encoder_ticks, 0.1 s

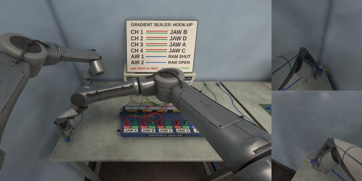R joints 86 3 -82 84 112 -43 -1, 390 317 75, -48 -1 -88, -5 100 2, 0, tips 16 38 134, 17 61 136, 7 48 73, -11 44 64. L joints 94 39 -117 57 -112 62 -23, 849 326 98, 62 -2 -78, 1 -100 3, 0, tips 17 -40 133, 17 -62 135, 7 -47 75, -11 -44 67. Torso joints 739. Base. Head 0 41. Camera 141 3 585, 75 0 -66, 0 -100 0
3028,2081,1117,2999,3326,1563,2037,0,16,38,134,17,61,136,7,48,73,-11,44,64,3122,2496,713,2699,768,2749,1792,0,17,-40,133,17,-62,135,7,-47,75,-11,-44,67,739,0,0,2048,2047,2518

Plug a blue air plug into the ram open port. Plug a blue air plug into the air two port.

3045,2129,1126,3054,3336,1566,2027,0,19,67,122,23,32,122,7,48,70,-11,45,61,3172,2503,714,2742,793,2792,1805,0,22,-78,113,25,-25,113,7,-47,72,-11,-44,64,739,0,0,2048,2047,2518
